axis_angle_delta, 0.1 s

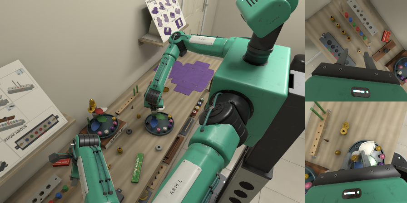R 491 -85 134, 21 -45 -86, -90 -43 0, 32. L 513 515 254, 33 27 -90, 65 -76 1, 51. Base. Camera 72 670 975, 37 -64 -67, -87 -49 0

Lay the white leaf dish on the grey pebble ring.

right position: 0.0 -0.1 -0.2; rotation: -0.69 0.73 0.00 0.1; gripper: 4.7
left position: 0.0 0.0 0.0
base: 0.0 0.0 0.0
